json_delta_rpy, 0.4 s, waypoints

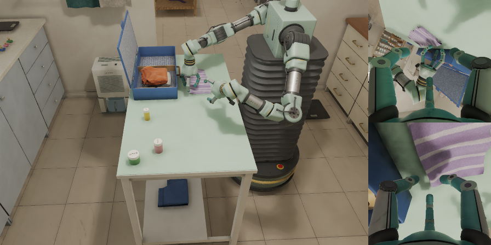R 555 105 886, 0 0 -100, -75 67 0, 50, tips 0 -33 147, 28 16 146, -29 17 147. L 444 252 964, 29 -79 -53, 33 61 -72, 90, tips 0 53 146, 46 -26 147, -46 -26 147. Base. Camera 632 1522 1855, -2 -75 -66, -100 4 -1

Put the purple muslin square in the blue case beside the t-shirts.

{"right": {"position": {"x": 1.4, "y": 1.2, "z": -30.3}, "rotation": {"roll": 0.0, "pitch": 0.0, "yaw": -0.1}, "thumb": {"thumb_x": 0.0, "thumb_y": -0.1, "thumb_z": 0.0}, "index": {"index_x": 0.0, "index_y": 0.1, "index_z": -0.1}, "middle": {"middle_x": -0.1, "middle_y": 0.0, "middle_z": -0.1}}, "left": {"position": {"x": -0.1, "y": 0.0, "z": 0.3}, "thumb": {"thumb_x": 0.0, "thumb_y": -0.2, "thumb_z": 0.4}, "index": {"index_x": 0.3, "index_y": -0.3, "index_z": 0.0}, "middle": {"middle_x": -0.3, "middle_y": -0.3, "middle_z": 0.0}}}
